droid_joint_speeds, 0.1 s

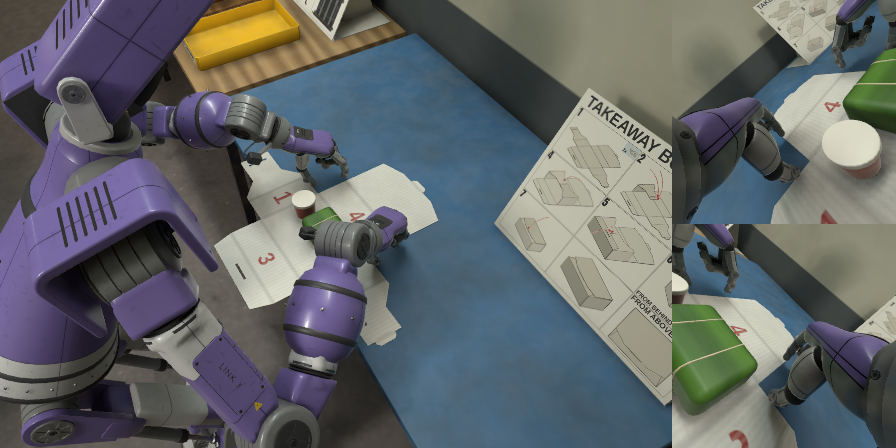R joints 43 37 -27 128 29 -68 17, 475 -107 22, 19 10 -98, 86 47 21, 34, tips 15 14 124, 15 82 125, 6 44 74, -10 40 66. L joints 44 43 -33 133 20 -69 33, 463 117 22, 20 -7 -98, -91 35 -21, 34, tips 15 -14 124, 15 -82 126, 6 -44 75, -10 -40 66. Torso joints 370. Base. Camera 144 -705 867, 24 62 -75, 89 -44 -7

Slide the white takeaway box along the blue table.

[0.00, 0.00, 0.00, 0.01, 0.00, 0.00, 0.00, 0.45, 0.000, -0.015, 0.002, 0.000, 0.000, 0.000, 0.000, 0.000, 0.000, 0.000, 0.000, 0.000, -0.01, 0.01, 0.01, 0.02, -0.01, -0.01, 0.01, 0.45, 0.000, 0.000, 0.000, 0.000, 0.000, 0.000, 0.000, 0.000, 0.000, 0.000, 0.000, 0.000, 0.000, 0.000, 0.000, 0.00]
